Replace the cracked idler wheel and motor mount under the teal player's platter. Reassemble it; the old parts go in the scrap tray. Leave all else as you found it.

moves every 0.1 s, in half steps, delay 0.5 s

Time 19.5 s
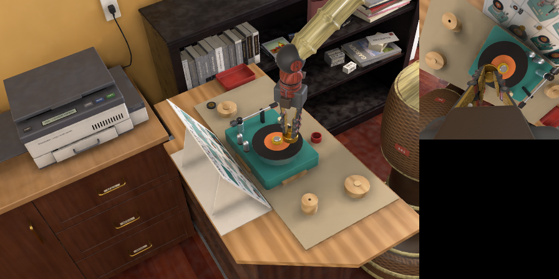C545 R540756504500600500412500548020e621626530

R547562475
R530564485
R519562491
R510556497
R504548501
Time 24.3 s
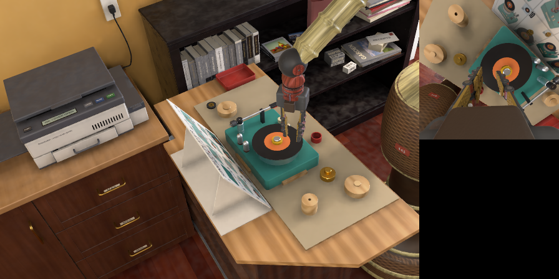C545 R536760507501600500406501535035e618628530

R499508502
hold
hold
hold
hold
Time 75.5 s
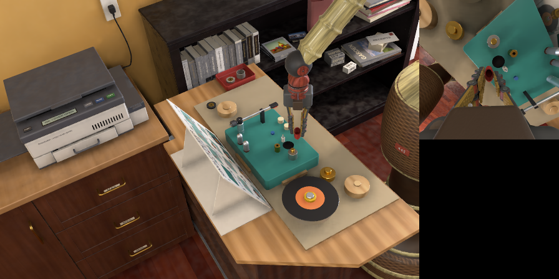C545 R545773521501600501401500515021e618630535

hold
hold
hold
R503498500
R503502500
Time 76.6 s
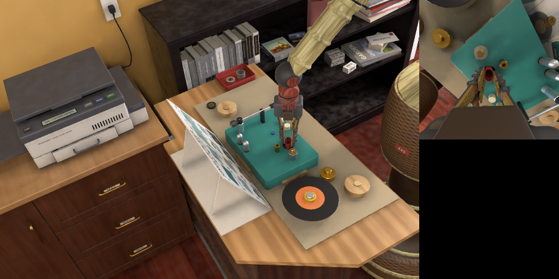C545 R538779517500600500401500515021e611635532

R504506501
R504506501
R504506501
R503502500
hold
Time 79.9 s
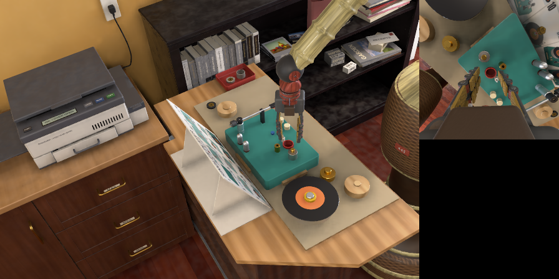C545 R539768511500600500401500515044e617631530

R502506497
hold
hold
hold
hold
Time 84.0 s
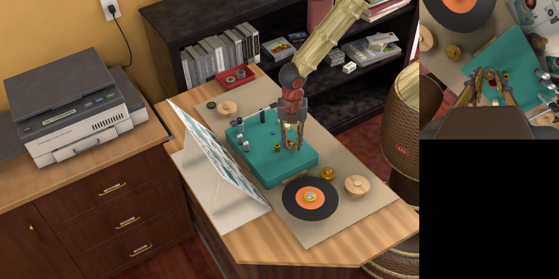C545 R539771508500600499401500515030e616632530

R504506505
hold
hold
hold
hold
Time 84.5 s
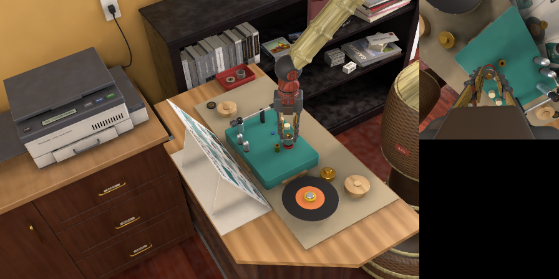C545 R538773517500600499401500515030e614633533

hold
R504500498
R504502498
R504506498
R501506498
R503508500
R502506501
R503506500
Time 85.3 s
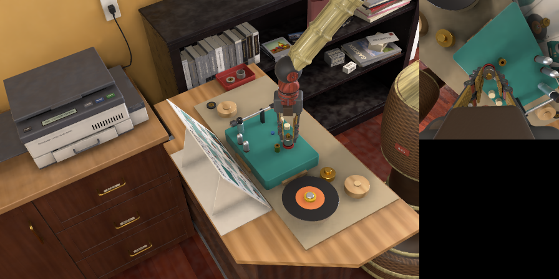C545 R538775517500600500401500515030e613633533

R503506500
R503508500
R503508500
R503508500
R503506500
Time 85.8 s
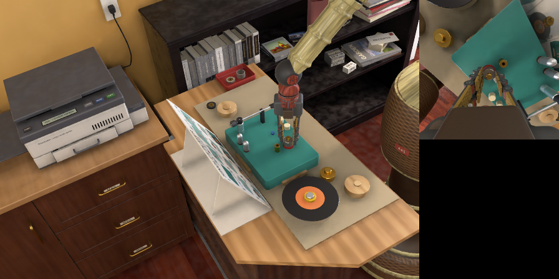C545 R538777517500600500401500515030e612634533

hold
hold
R503500500500500500511
hold
hold
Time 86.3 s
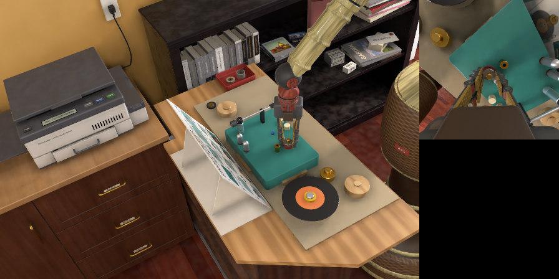C545 R538780517500600500401500515030e611636532

hold
hold
hold
R504496501
R504486501
R502476501500500500509
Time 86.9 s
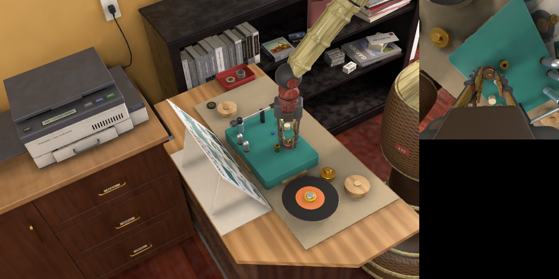C545 R538780517500600500401500515032e611636532

R494460508500498500500
R487448518500496500500
R474440533500492500500
R462440546500488500500
R447446560502484501500
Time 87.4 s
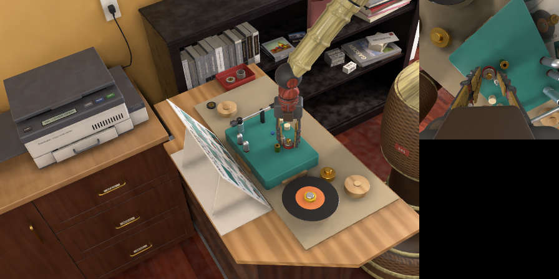C545 R538779517500600500401500515041e611635533

R440454570502482501500
R434470578500480500500
R428480584500480500500
R425490587502480501500
R425494587502480501500
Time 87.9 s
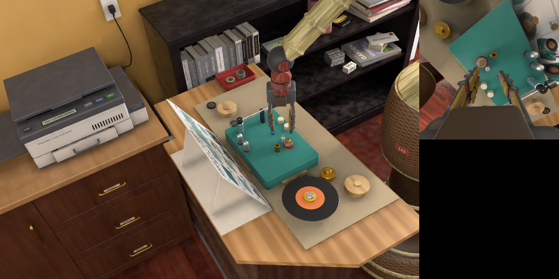C545 R530766526500600500400500506050e613632537

R428496586502478501500
R429496585502478501500
R428496584503478502500
R427498585502480504500
R427504585500480503500
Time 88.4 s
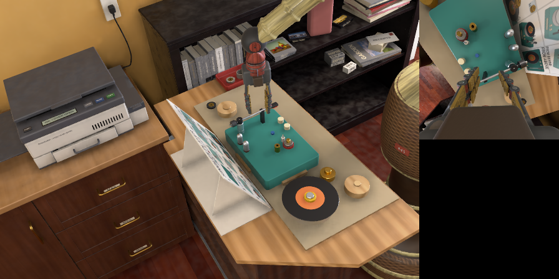C545 R513762545501600499400500491050e604637545

R428512586500478503500
R427524585502478501500
R428536584502480501500
R434548575500482503500
R442558567500482503500
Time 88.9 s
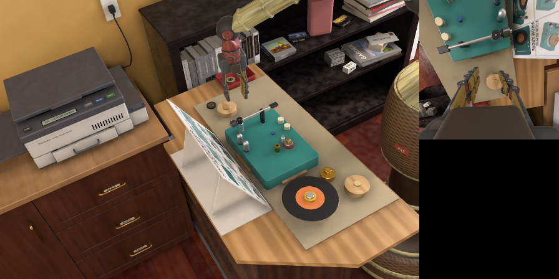C545 R494762566500600500404500472050e591649555

R457564553502486504500
R470568538502490504500
R481562523502494504500
R491556513
R498544503
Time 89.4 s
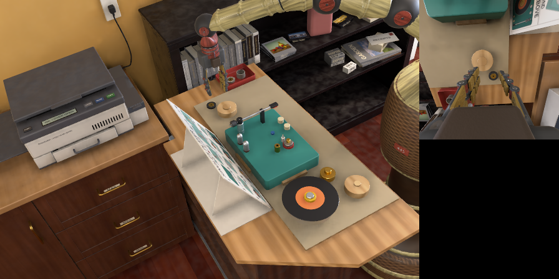C545 R473772589501600499411501454050e574679568

R503532500
R504518498
R507510497
hold
hold
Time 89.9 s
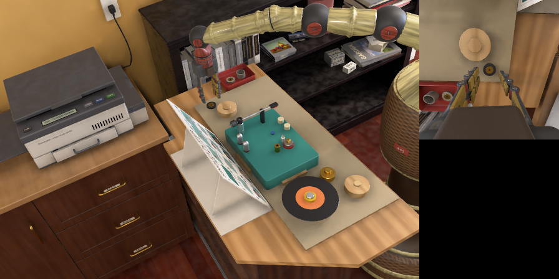C545 R468788595500600500414500449050e569698571

hold
hold
hold
R508494496
R510494497
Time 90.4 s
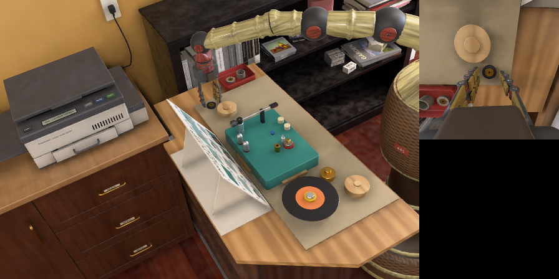C545 R468791595500600500414500449050e569700571

hold
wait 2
R506504499
R506512499
R506514499
R506510499
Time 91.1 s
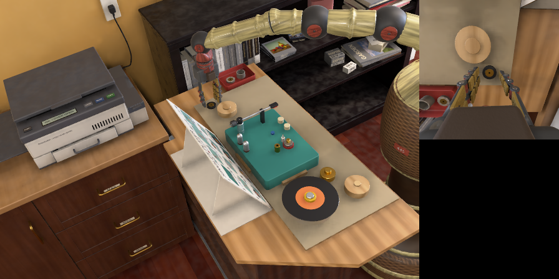C545 R468791595500600500414500449050e569698571

R506502499
R506498499
hold
R506496499500498500479
hold
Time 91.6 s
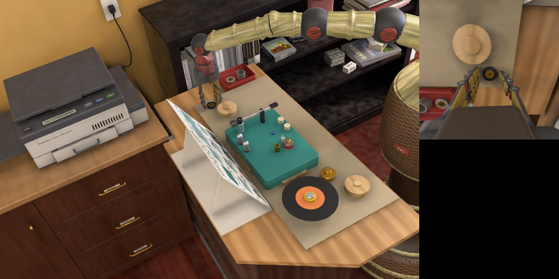C545 R468794595500600500414500449050e569701571

R506496499500500500500
hold
R507494497
hold
hold
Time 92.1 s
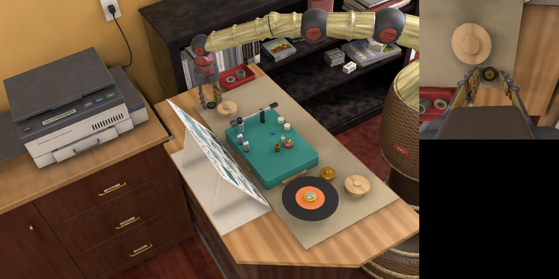C545 R468795595500600500414500449050e568702571

hold
hold
hold
R506486499
R506472499
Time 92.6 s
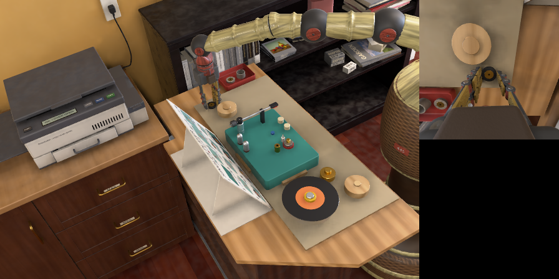C545 R468795595500600500414500449038e568702571

R506452499
R510434497
R514416490
R524406480
R536404464
R551410450498502499500
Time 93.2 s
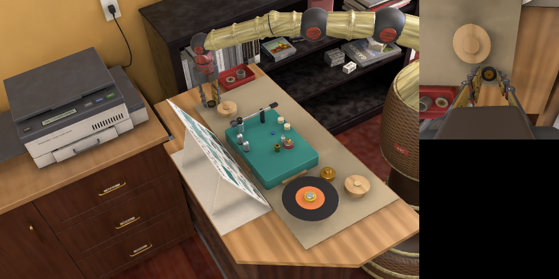C545 R468791595500600500414500449038e569699571

R563426437498504499500
R570442427
R577464417500502497500
R580476412500504497500
R582488409
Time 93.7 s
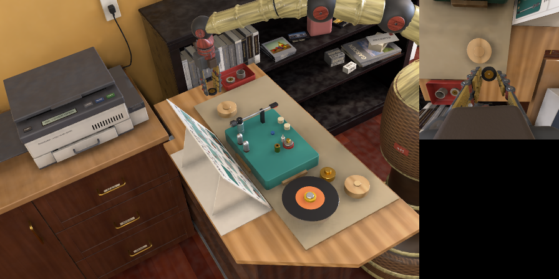C545 R474770589499600500414499449038e575675567

R584492410498504499500
R584496410498504499500
R584496410498504499500
R582496409500504497500
R584496410
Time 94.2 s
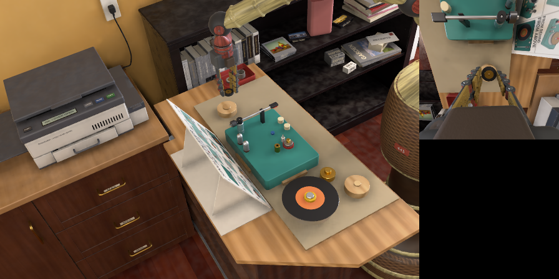C545 R492761568499600500412499452038e590651556

R585502409498504499500
R581508411
R577518417498504499500
R567526427
R552532444
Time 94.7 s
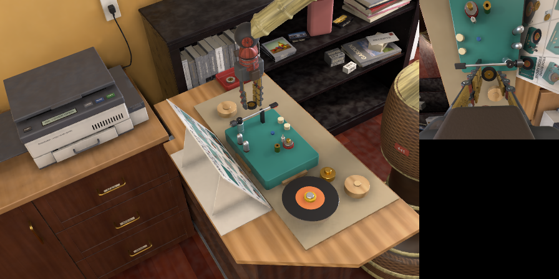C545 R513761546500600500411500455038e604637546

R539532459
R526528474498502499500
R517522483
R509514491
R507508497
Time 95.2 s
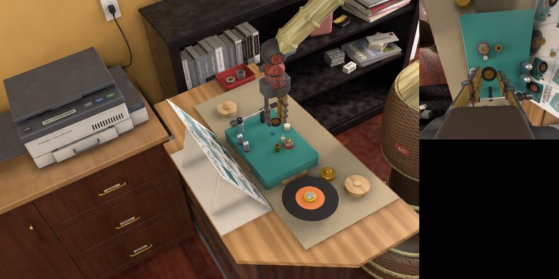C545 R531767527499600500410500457038e613632538

hold
hold
hold
hold
hold
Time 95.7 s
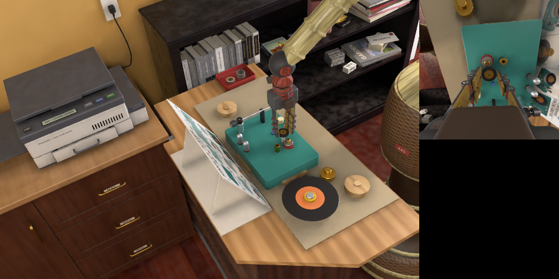C545 R534773523500600500409500458038e612634536

hold
R500496500
R499496502
hold
R503498500
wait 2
R503498500
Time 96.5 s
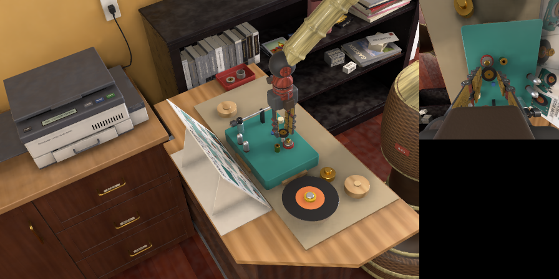C545 R534773523500600500409500458038e612634536

R503500500
R503504500
R503506500
R503508500
R503506500
R503506500
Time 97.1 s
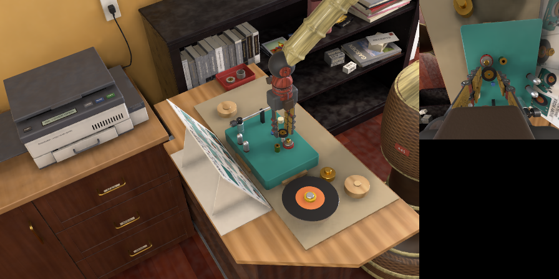C545 R534773523500600500409500458038e612634536

R503506500
R503506500
R503506500
R503504500
hold
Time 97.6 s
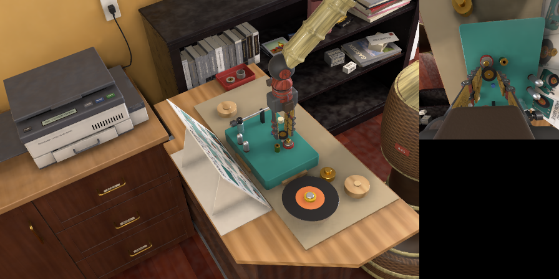C545 R534776523500600500409500458038e611635535

hold
R503496500
hold
hold
hold
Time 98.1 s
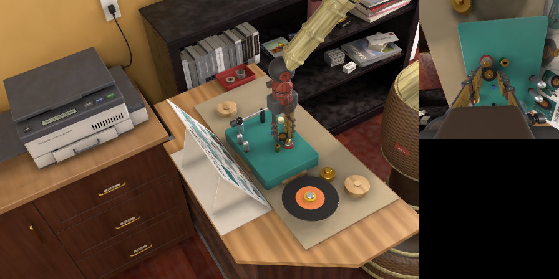C545 R534778523500600500409500458038e610636535

R503496500500500500510
hold
hold
hold
hold
hold
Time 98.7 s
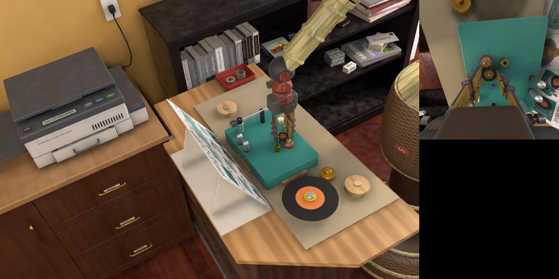C545 R534778523500600500409500458038e610636535

R503494500
R503486500
R502478501500498500476
R499468504500494500500
R493466513502490501500
R486472522502484501500
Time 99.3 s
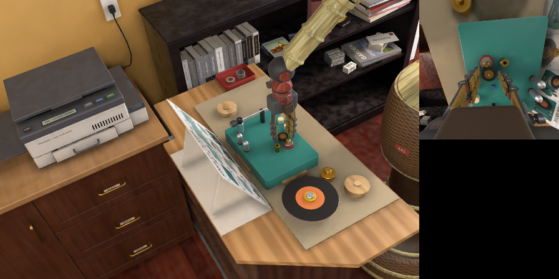C545 R534778523500600500409500458048e610636535

R482486529500478500500
R478502531500474500500
R477514528500474500500
R483524524502478501500
R489526519502484501500
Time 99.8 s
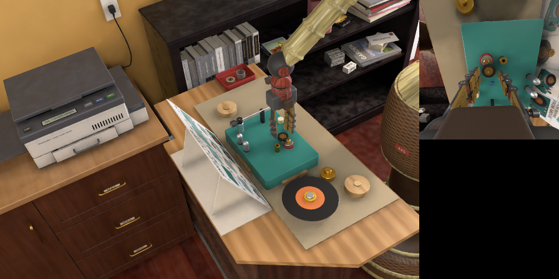C545 R532772524500600500411500454040e612634537

R495524514502490501500
R499518509500494500500
R500510503
R500504500
hold
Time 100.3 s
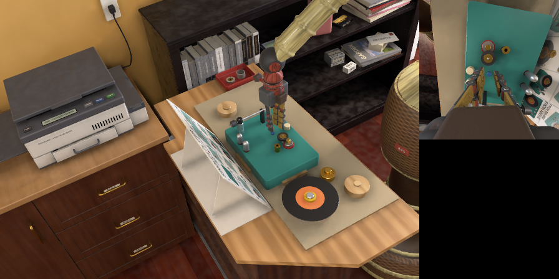C545 R527775531500600500423500437024e606638539

hold
hold
R504504501
R504510501
R504514501
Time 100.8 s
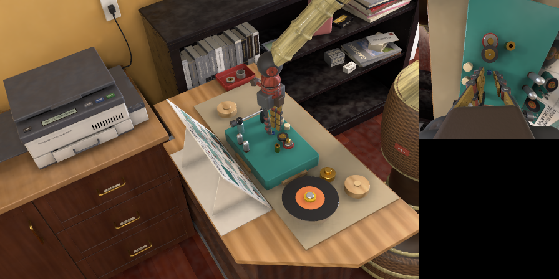C545 R526779533501600500425500434024e604640540

R501510498
hold
hold
hold
R504496501499500502476
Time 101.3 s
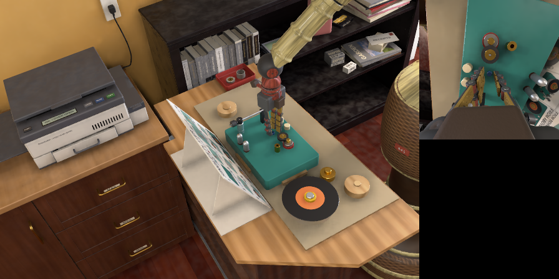C545 R526781533501600500425500434024e604640540

hold
hold
hold
hold
hold
hold
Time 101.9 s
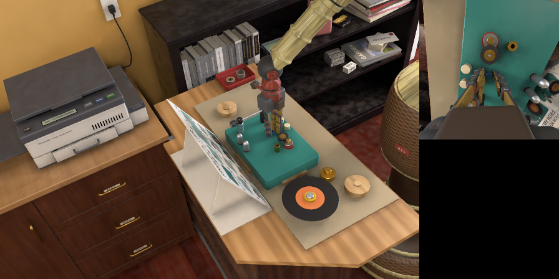C545 R526782533500600500425500434024e603641540

hold
hold
hold
hold
hold
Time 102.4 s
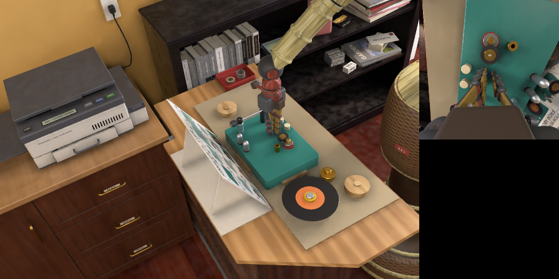C545 R526782533500600500425500434012e603641540

R503490500
R503480500
R503464500
R504454498
R510448490
R518450478
